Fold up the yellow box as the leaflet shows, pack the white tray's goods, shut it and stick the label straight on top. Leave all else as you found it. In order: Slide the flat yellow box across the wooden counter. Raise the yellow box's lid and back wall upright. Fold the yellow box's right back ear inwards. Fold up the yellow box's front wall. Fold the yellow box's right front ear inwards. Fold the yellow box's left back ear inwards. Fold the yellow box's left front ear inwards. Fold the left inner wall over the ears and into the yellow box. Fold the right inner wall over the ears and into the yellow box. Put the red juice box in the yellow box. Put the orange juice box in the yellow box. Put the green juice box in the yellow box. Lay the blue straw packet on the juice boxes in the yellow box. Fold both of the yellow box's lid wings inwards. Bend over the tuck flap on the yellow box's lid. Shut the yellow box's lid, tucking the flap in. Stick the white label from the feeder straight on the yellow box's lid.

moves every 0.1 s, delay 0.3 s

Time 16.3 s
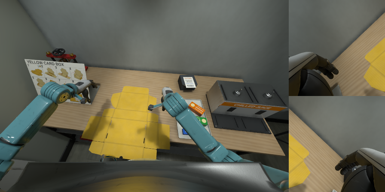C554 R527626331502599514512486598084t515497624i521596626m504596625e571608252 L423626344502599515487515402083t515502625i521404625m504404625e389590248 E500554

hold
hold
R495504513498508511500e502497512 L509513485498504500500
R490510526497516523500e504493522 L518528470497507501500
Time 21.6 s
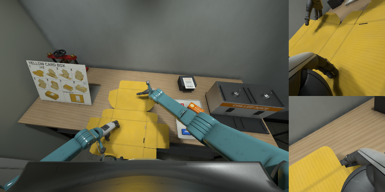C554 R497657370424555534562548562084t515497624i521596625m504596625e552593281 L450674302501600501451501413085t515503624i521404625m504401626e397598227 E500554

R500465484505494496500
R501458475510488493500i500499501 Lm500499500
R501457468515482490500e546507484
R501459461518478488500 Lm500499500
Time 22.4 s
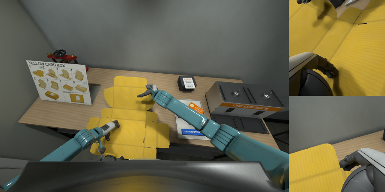C554 R498634353426562526547519586084t515497624i521596625m504596625e574598271 L449674302501600501451502413084t515502625i521404625m504402625e397598227 E500554

R504482447519476488500e539486485 Lm500502500
R505489445519476488500e536486483 Lm500502501
R505494444519476487500e532487481 Lm500502501
R505500444519476487500e529487481 Lm500502501
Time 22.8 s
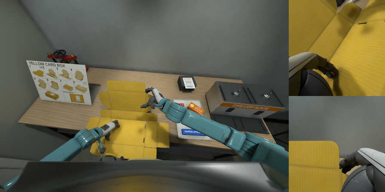C554 R500624331431569520515487598083t515497624i521595625m504596625e592596264 L449674302501600501451502413084t515502625i521404625m504402625e397598227 E500554

R505506444519476487500e525487481 Lm500502501
R505513446519475487500i501500500
R504517450519476487500 Lm499499501
R501508480507490495500
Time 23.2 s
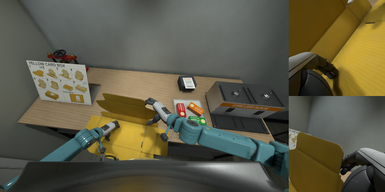C554 R503622307439577518476461589083t515497624i521595625m504596625e606590256 L450674302501600501451501413082t515502625i521404625m505405625e397598227 E500554

R498493519492509505500
R496487544484519511500 Lm499498500
R495488549482521512500e483508520
R495492549482521512500e479509522
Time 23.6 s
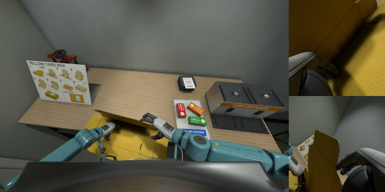C554 R504626294444581519454451574083t515497624i522596625m504596625e612587249 L450674302501600501451501413082t515502625i521404625m504405626e397598228 E500554

R494496550483521512500e476510520
R494502550483521511500i500500501e473512517
R494506549483521511500e470512516 Lm500499500
R495511548484521511500i499500500e468512516
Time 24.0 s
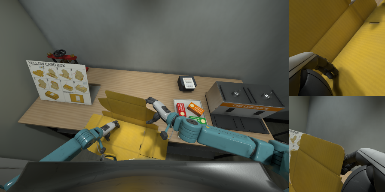C554 R502621314436575517487468594083t515497624i522595625m504596625e605590256 L450674302501600501451501413083t515502625i521404625m504404625e397598228 E500554

R495515547484520511500i499500500e467510515
R495519546484520511500e465509514
R496522544484520511500e463507514
R497527541484521510500e462506513
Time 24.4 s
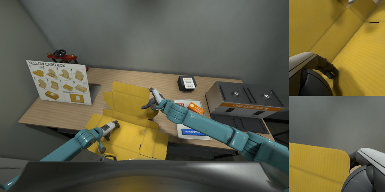C554 R499625335429568519520492598083t515497624i521595626m504596625e593595264 L449674302501600500451501413083t515502625i521404625m504404625e397598228 E500554

R498529539484520510500i500500499 L499500500
R498521526489514507500 L492491501499499500500
R499509510 L483480503499498500500
L470482505499497501500m500501500
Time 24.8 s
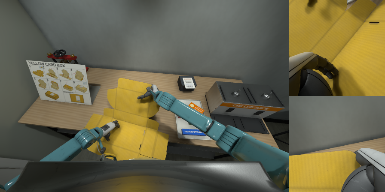C554 R497634353425561525546521587083t515497624i521596626m504596625e578598270 L449674302501600500451501413083t515502625i521404625m504404625e397598228 E500554

L460493506499497501500
L454501507499497500500
L453502508499496500500
L453502507499496501500
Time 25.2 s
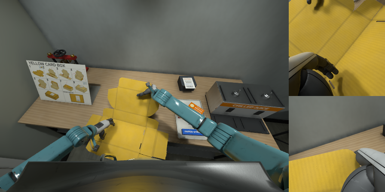C554 R497638358424559528552528581083t515497624i521596625m504596625e571598272 L440668303500600499454499411083t515502625i521404625m504404625e391594228 E500554

R500500500 L454503507499496501500
L459509506499496501500
L466516505
L479517503500498500500
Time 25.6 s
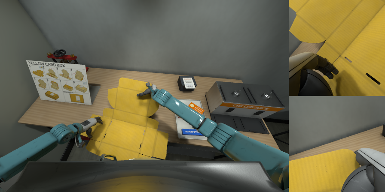C554 R497638358425559528552528581083t515497624i521596625m504596625e571598272 L420669306500600498459498409083t515502625i521404625m504404625e382584231 E500554

L491512502
L498511498
L499513497m499498501
L499513497
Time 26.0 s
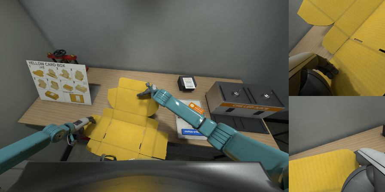C554 R497638358425559528552528581083t515497624i521596625m504596625e571598272 L409674309500600498462498407082t515502625i521404625m505405625e378580235 E500554

Lm498496502
hold
Lt500500499m498495502
Lm497494503
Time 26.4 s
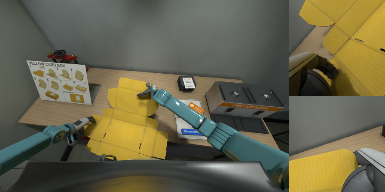C554 R497638358424559528552528581083t515497624i521596625m504596625e571598273 L408675310501600501462501407082t515503625i521405625m505407624e379581236 E500554

Lt500499500i500498501m497493503
R499501502
R498501503 Lm497492503
R498501503 L498513496i500501500m496491503
R498501503 Lt500498500i500501499m496490502
L498513496m496489502
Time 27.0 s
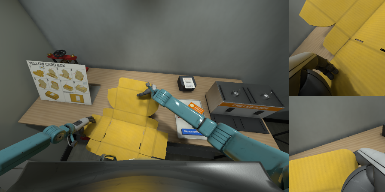C554 R497638358424559528552528581083t515497624i521596625m504596625e571598273 L408675310501600502462502407083t515503624i521403626m505407624e379581236 E500554

Lm496488502
R504501498499502500500
R520502486499506500500 Lm496488502
R535501476499509500500 Lt500498501m495487502
